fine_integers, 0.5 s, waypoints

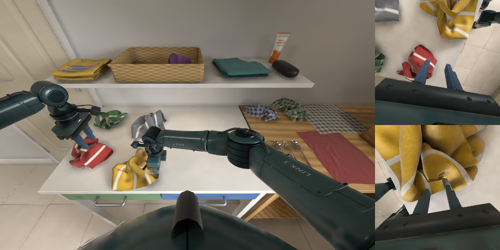R 432 142 842, 1 9 -100, 100 0 1, 37. L 447 385 1006, 1 0 -100, -100 -2 -1, 37. Base. Head 0 43. Camera 112 0 1404, 73 0 -68, 0 -100 0
43188,14154,84233,-21830,-21750,-1062,3679,44689,38481,100606,-22361,22027,-70,3661,0,0,0,-4,7503

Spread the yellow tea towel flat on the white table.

43190,14145,83427,-21835,-21745,-1063,3679,44677,38504,100623,-22363,22026,-71,3661,6,20,1,22,7476
